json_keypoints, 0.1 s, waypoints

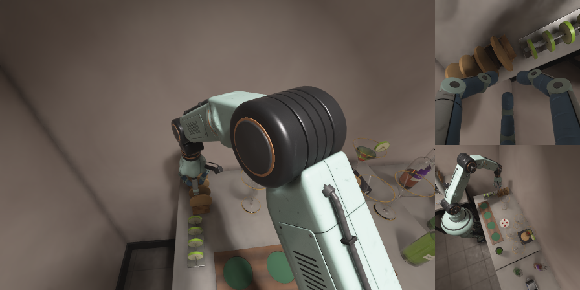R 496 249 174, 0 -1 -100, -57 82 0, 29, tips 0 -23 147, 19 11 147, -20 11 147. Base. Camera 53 204 751, 75 -6 -66, -8 -100 0
{"arm": {"points": [496.9, 249.4, 293.6, 510.4, 228.4, 173.7, 482.4, 269.1, 173.5], "thumb": [0.0, -22.8, 146.6], "index": [19.5, 11.4, 146.6], "middle": [-19.5, 11.4, 146.6]}, "base": [0.0, 0.0, 0.000]}

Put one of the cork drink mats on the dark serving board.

{"arm": {"points": [503.8, 257.8, 285.3, 517.3, 237.2, 165.3, 488.9, 277.8, 165.4], "index": [20.3, 11.4, 146.7], "middle": [-20.3, 11.4, 146.7]}}
